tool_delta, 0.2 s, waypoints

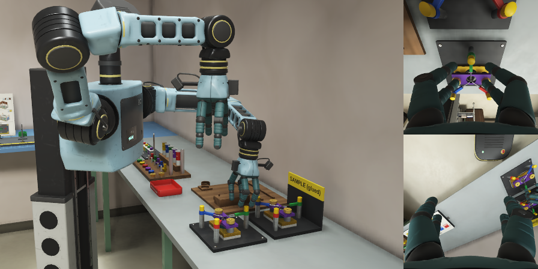R 25 185 892, 0 100 0, 16 0 99, 112, tips 19 -66 131, 19 66 131, -19 66 131, -19 -66 131. L 127 457 1233, -13 99 -5, 38 0 -92, 47, tips 18 32 131, 19 -31 131, -19 -30 131, -19 30 131. Base. Camera 566, 0 20 98, 100 -1 0

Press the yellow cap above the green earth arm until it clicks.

R501500500500500500500 L480479471500500500503t500501500i500497500m500497500r500503500 B500500500
